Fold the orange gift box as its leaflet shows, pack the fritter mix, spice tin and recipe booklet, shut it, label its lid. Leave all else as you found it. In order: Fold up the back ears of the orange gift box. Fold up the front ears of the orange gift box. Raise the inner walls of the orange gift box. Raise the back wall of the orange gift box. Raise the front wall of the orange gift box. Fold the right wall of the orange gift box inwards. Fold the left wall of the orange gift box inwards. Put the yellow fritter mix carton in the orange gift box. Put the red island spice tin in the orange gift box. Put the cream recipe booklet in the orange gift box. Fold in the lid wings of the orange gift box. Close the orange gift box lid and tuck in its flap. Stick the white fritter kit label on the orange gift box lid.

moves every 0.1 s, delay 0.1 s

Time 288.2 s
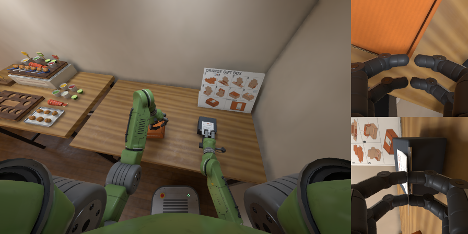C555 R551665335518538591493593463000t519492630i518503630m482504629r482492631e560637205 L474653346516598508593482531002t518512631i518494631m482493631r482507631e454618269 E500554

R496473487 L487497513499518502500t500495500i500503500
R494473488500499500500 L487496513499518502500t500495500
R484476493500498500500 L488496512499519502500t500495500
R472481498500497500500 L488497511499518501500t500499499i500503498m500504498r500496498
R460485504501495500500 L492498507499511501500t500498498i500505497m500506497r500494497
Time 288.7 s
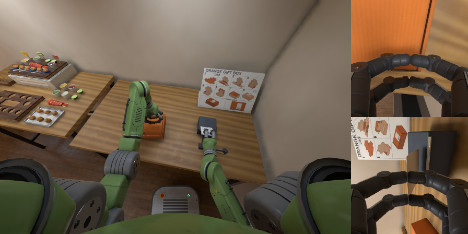C555 R544653331515538591494593462000t519492630i518503630m482504629r482492631e569635205 L468652352515599500599485501000t518507631i518494632m482494632r482506632e453611278 E500554

R453488508501494500500
R450490509500494500500
R449491508499494500500
R449491508500494500500 Lm500505497r500495497
R452490508500494500500 Lm500504497
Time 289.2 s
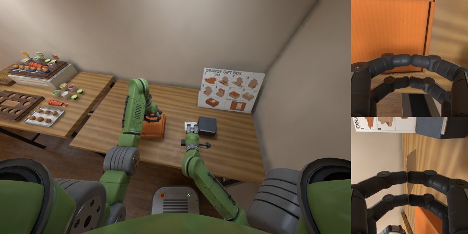C555 R514648336505537593499593463000t519492630i518503630m482504629r482492631e568642226 L467652352514599499599486498000t518507631i518495631m482494631r482506631e453610278 E500554

R471494504 Lt500498499i500504498r500496497
R490497501500498500500
R500499499 Lt500499499
Rt499515489r500526477 Li500503498m500504498
Lm500503498r500497498
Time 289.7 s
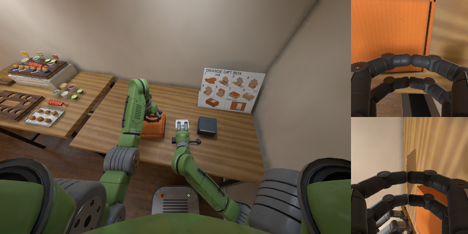C555 R509646337502537593500593463000t519492630i518503630m482504629r482492631e564643231 L467652352514599499599486498000t518508631i518495631m482494631r482506631e453610278 E500554

hold
B501503500
B503511500
B507523500
R496500500500500500500 Lm500503498r500497498 B511535500
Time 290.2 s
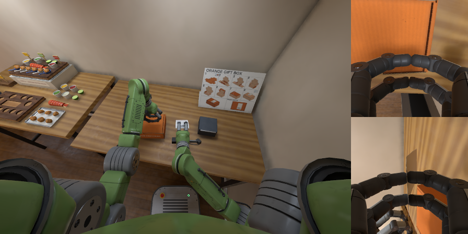C555 R508646338502537593499593463000t517492630i518503630m482504629r482492630e563643231 L466651353513599500599487498000t518508631i518495631m482494631r482506631e452610279 E500554

B513545500
L494501501 B515552500
B517556500
Rt501515489i500478482m500480485 Lm500502498r500498498 B517558500
B516556500
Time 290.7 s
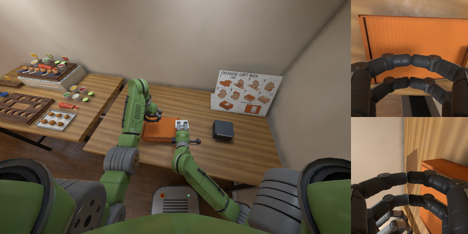C555 R510647337502538593500593462000t518492630i518503630m482504629r482492631e568643229 L468652352514599499599486498000t518508631i518495631m482494630r482506630e457610277 E500554

Li500502498 B515551501
Lt500499499 B513544501
B510535500
B507524500
B504512500
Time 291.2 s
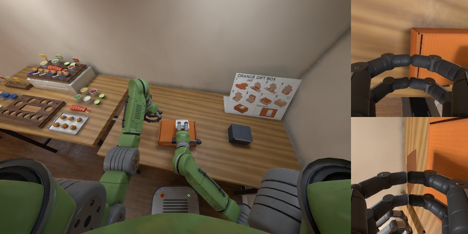C555 R511647337502538593500593462000t518492630i518503630m482504629r482492631e568643229 L469652352514599499599486498000t518508630i518495630m482494630r482506630e456610277 E500554

hold
R505499498
hold
hold
hold
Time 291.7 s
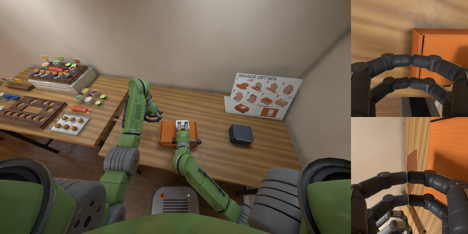C555 R509646337502537593499593463000t518492630i518503630m482504629r482492631e564643231 L467652352514599499599486498000t518508630i518495630m482494630r482506630e452610278 E500554

hold
hold
hold
hold
Rr500526476 Lt500494499i500506501m500504501r500496501
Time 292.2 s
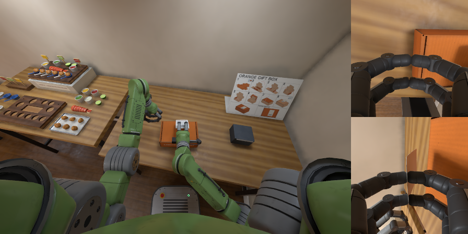C555 R510646337502537593499593463000t518492630i518503630m482504629r482492630e565643230 L468652352514599499599486498000t518508630i518495630m482494630r482506630e453610278 E500554

Lt500493507m500505501r500495501
Lt500492506i500506501m500505501r500495501
Lt500493505i500507501m500506501r500494501
Lt500495502i500507501m500506501r500494501
Li500507501m500506501r500494501
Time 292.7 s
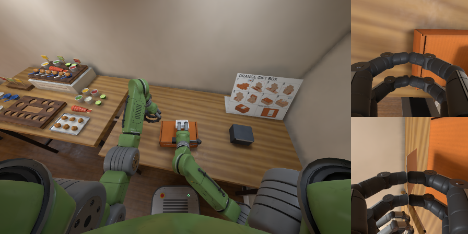C555 R510646337502537593499593463000t518492630i518503630m482504629r482492630e565643230 L468652352514599499599486498000t518504640i518492639m482494636r482506635e453610278 E500554

Li500507501m500507501r500493501
Lt500496499i500506501m500507501r500493501
Li500505501m500506501r500494501
Lt500496499i500503502m500504502r500495502
Lt500498501i500502502m500503502r500497502
